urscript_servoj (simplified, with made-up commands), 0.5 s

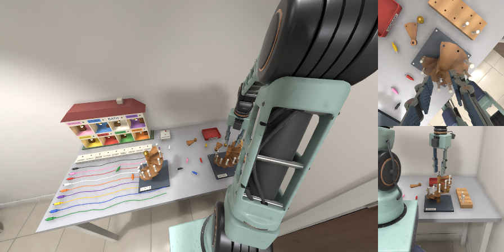R joints 24 14 -5 117 1 50 8, 388 -195 224, 0 0 -100, -61 -79 1, 36. Torso joints 386. Base. Camera 3 118 729, 73 -15 -67, -21 -98 0
servoj([0.4112, 0.2358, -0.0953, 2.0340, 0.0216, 0.8734, 0.1415])
rq_move(188)
set_torso([0.386])
set_base([0.000, 0.000, 0.0000])

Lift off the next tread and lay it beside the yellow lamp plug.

servoj([0.4145, 0.2537, -0.0947, 2.0472, 0.0279, 0.8411, 0.1338])
